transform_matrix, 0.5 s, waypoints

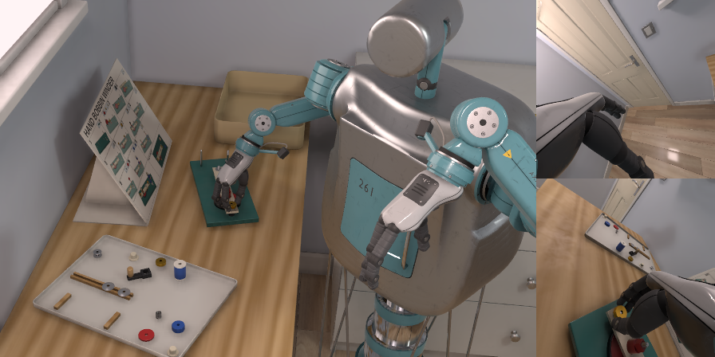R 127 -476 54, -1 0 -100, 100 2 -1, 20, tips 15 28 124, 24 64 126, 6 64 125. L 425 266 504, 0 0 -100, -100 0 0, 96, tips 15 12 123, 21 -106 124, 4 -106 125. Base. Camera 1133 767 1188, -56 -62 -55, -76 65 5
right matrix: -0.020 1.000 -0.006 0.127 1.000 0.020 -0.005 -0.476 -0.005 -0.006 -1.000 0.054; gripper: 0.020; thumb: 0.015 0.028 0.124; index: 0.024 0.064 0.126; middle: 0.006 0.064 0.125
left matrix: 0.000 -1.000 0.000 0.425 -1.000 0.000 -0.001 0.266 0.001 0.000 -1.000 0.504; gripper: 0.096; thumb: 0.015 0.012 0.123; index: 0.021 -0.106 0.124; middle: 0.004 -0.106 0.125
base: 0.000 0.000 0.000

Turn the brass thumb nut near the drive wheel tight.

right matrix: -0.939 0.345 0.000 0.128 0.345 0.939 0.002 -0.477 0.001 0.002 -1.000 0.053; gripper: 0.031; thumb: 0.015 0.023 0.124; index: 0.025 0.070 0.125; middle: 0.006 0.069 0.125
left matrix: 0.000 -1.000 -0.001 0.426 -1.000 0.000 -0.001 0.267 0.001 0.001 -1.000 0.504
